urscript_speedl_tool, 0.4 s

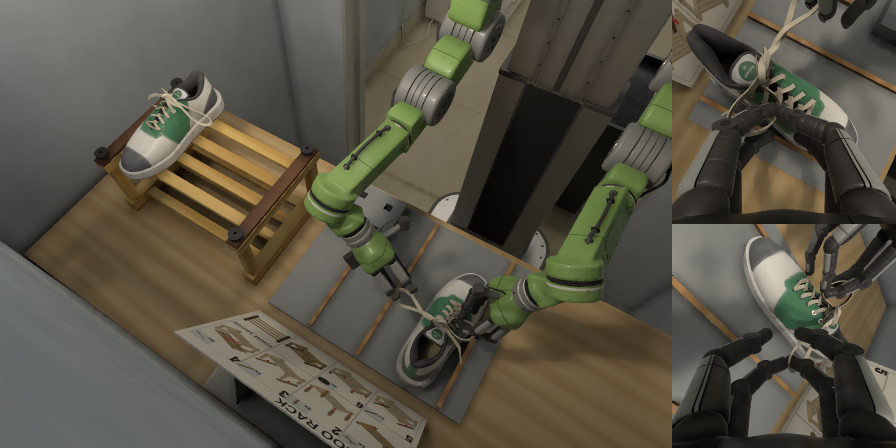R 93 909 365, 53 77 -36, 20 -53 -83, 23, tips 18 -20 147, 18 19 147, -18 8 146, -18 -2 141. L 221 926 304, -46 88 5, 11 0 99, 0, tips 18 -3 141, 18 -13 147, -18 -19 146, -18 20 146. Base. Camera 1024, -4 87 49, 100 4 0

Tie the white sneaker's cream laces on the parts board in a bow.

speedl(in_tool([0.000, 0.000, 0.000, 0.00, 0.00, 0.00]), a=5) # right
rq_move(208) # right
set_thumb([0.000, 0.000, 0.000]) # right
set_index([0.000, 0.000, 0.000]) # right
set_middle([0.000, 0.000, 0.000]) # right
set_ring([0.000, 0.000, 0.000]) # right
speedl(in_tool([0.001, -0.006, -0.005, -0.03, 0.00, 0.05]), a=5) # left
rq_move(255) # left
set_thumb([0.002, 0.023, 0.011]) # left
set_index([0.000, -0.004, 0.001]) # left
set_middle([0.000, 0.000, 0.000]) # left
set_ring([0.000, 0.000, 0.000]) # left
set_base([0.000, 0.000, 0.000])
